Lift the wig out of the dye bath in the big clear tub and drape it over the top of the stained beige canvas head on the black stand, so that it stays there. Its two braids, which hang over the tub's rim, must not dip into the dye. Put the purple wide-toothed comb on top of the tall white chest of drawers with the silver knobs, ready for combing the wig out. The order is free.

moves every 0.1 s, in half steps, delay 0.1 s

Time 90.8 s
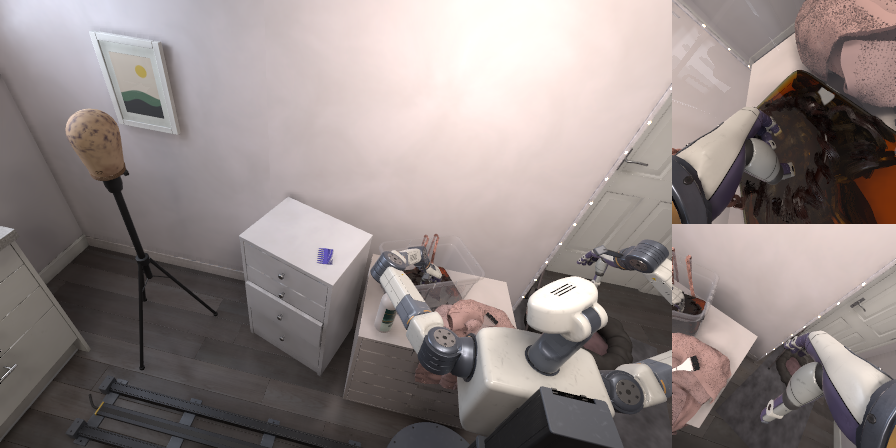C541 R723701439500600500521500598096t515488623i521606624m504606625r487607622l472604602e775693368 L632809508498600500400498491020t515478624i515429625m507456574r490460566l478461560e562724453

Lt500496500i500505500
Lt500496500i500505500
Lt500496500i500505500
Lt500495500i500506500
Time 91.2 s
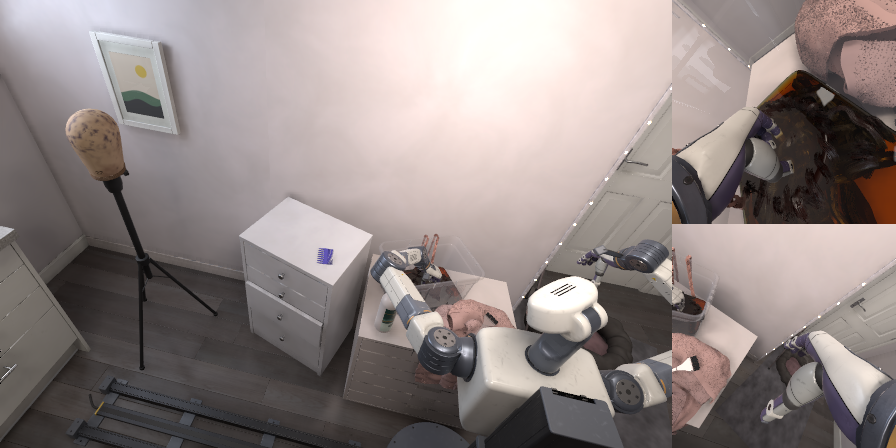C541 R723701439500600500521500598096t515488623i521606624m504606625r487607622l472604602e775693368 L632809508498600500400498491014t515474624i515434626m507456574r490460566l478461560e562724453

Lt500495500i500506500
Lt501495500i501506500
Lt501495500i501506500
Lt500495500i501507500
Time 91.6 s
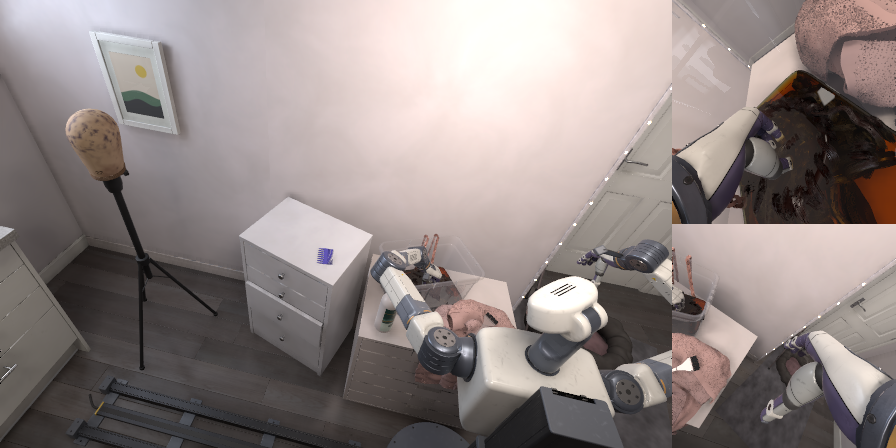C541 R723701439500600500521500598096t515488623i521606624m504606625r487607622l472604602e775693368 L632809508498600500400498491006t515470625i515440626m507456574r490460566l478461560e562724453

Lt500495500i501507500
Lt500494500i501508499
Lt500494500i501508498
Lt500493499i501507498
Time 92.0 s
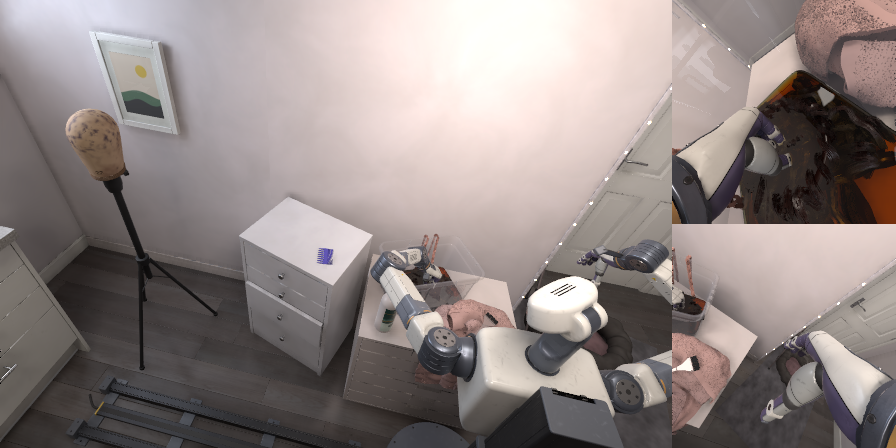C541 R723701439500600500521500598096t515488623i521606624m504606625r487607622l472604602e775693368 L632809508498600500400498491000t515466625i516445627m507456574r490460566l478461560e562724453

Lt500495499i500505499
Lt501484495i502515495m500500499r500500498l501500499
Lt503474490i505525489m500500497r500500497l501500497
Lt504467485i507531484
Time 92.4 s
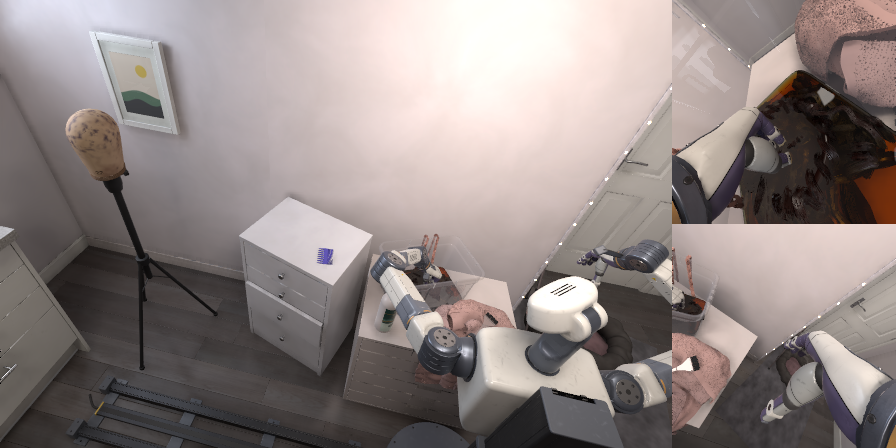C541 R723701439500600500521500598096t515488623i521606624m504606625r487607622l472604602e775693368 L632809508498600500400498491000t515465626i516447626m507456574r490460566l478461560e562724453

Lm500500497r500500497
Li506530484m500500497r500500497l501500497
Lm500500497
Lm500500497r500500497
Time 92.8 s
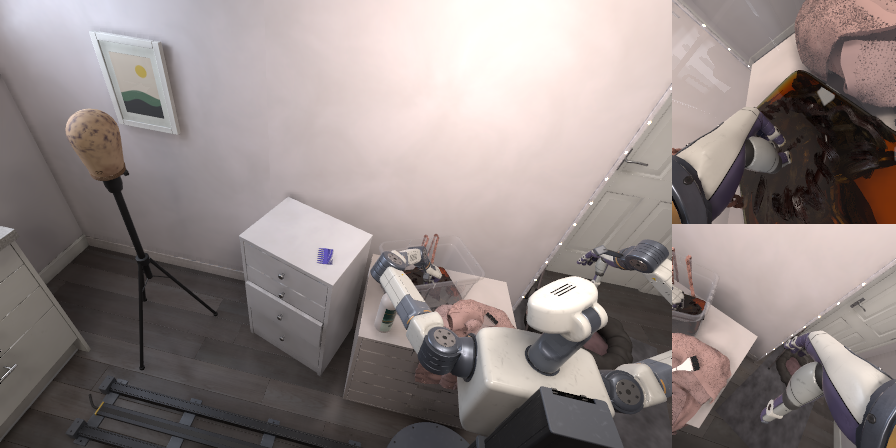C541 R723701439500600500521500598096t515488623i521606624m504606625r487607622l472604602e775693368 L632809508498600500400498491000t515464625i517448626m507456570r490460562l479461556e562724453

Lm500500497r500500497l500500498
Lm500500497l500500498
Lm500500497r500499497
Lm500500497l500499498
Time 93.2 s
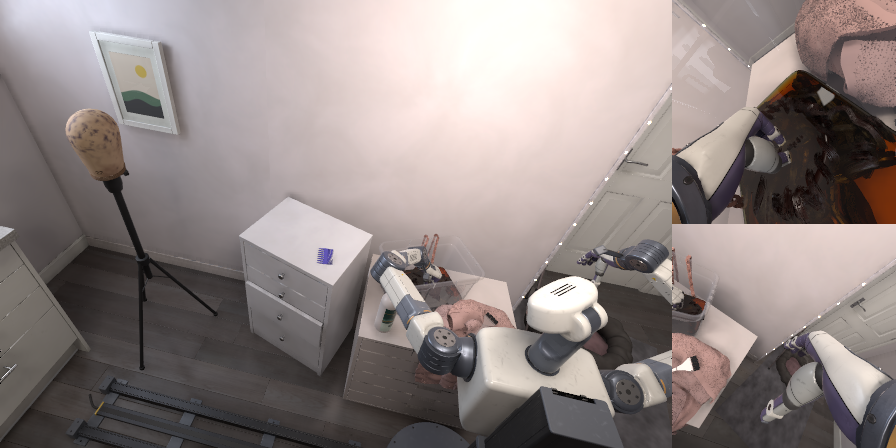C541 R723701439500600500521500598096t515488623i521606624m504606625r487607622l472604602e775693368 L632809508498600500400498491000t515464625i517448626m507456566r490460559l479461553e562724453

Lm500499498
Lr500499499
Lm500499499l500499499
Lr499499499
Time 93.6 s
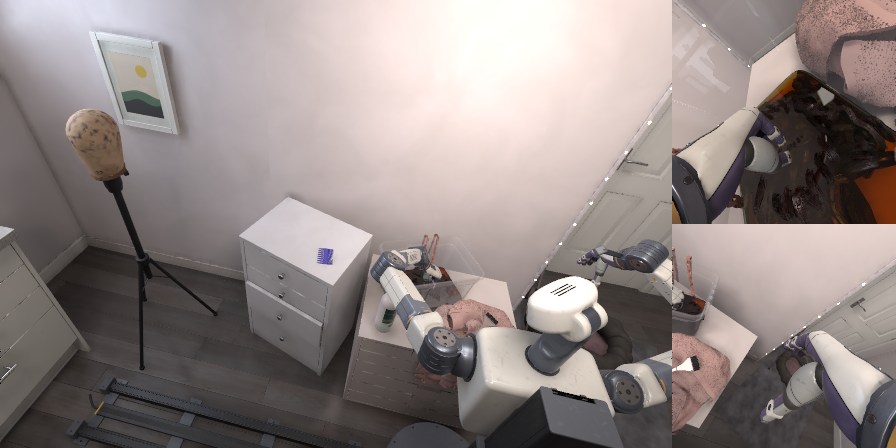C541 R723701439500600500521500598096t515488623i521606624m504606625r487607622l472604602e775693368 L632809508498600500400498491000t515464625i517448626m507456563r490459557l479460551e562724453

Lr499499499
Lr499499499l500499500
Lr500499499
hold
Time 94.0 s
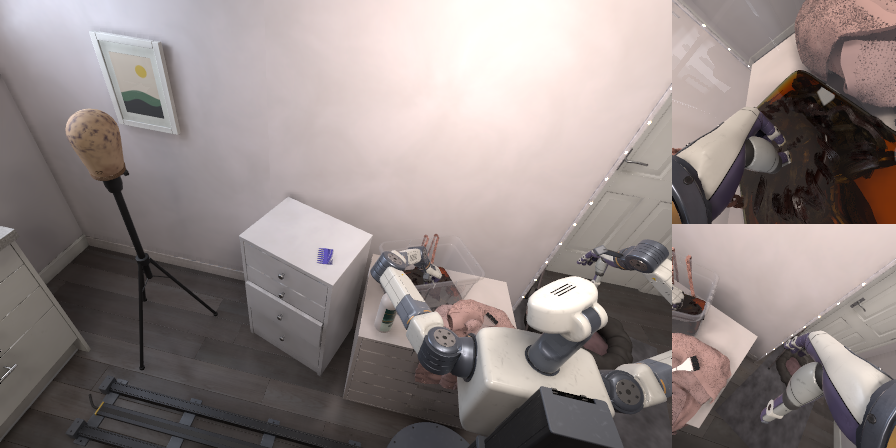C541 R723701439500600500521500598096t515488623i521606624m504606625r487607622l472604602e775693368 L632809508498600500400498491000t515464625i517448626m507455563r490458556l478459551e562724453

hold
hold
L500490500
L500468500
